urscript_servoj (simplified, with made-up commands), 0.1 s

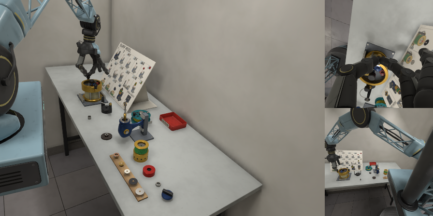R joints -68 60 -5 65 10 59 36, 394 773 130, -9 -2 -100, 91 40 -9, 0, tips 0 -12 172, 30 104 172, 0 11 176, -30 111 168. Torso joints 582. Camera 199 -487 603, 43 77 -47, 90 -43 11
servoj([-1.1828, 1.0513, -0.0856, 1.1259, 0.1720, 1.0328, 0.6347])
rq_move(255)
set_thumb([0.000, -0.012, 0.172])
set_index([0.030, 0.104, 0.172])
set_middle([0.000, 0.011, 0.176])
set_ring([-0.030, 0.111, 0.168])
set_torso([0.582])

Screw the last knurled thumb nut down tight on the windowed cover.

servoj([-1.1774, 1.0532, -0.0815, 1.1348, 0.1638, 1.0324, 0.6091])
rq_move(254)
set_thumb([0.000, -0.013, 0.172])
set_index([0.030, 0.111, 0.167])
set_middle([0.000, 0.003, 0.172])
set_ring([-0.030, 0.116, 0.164])
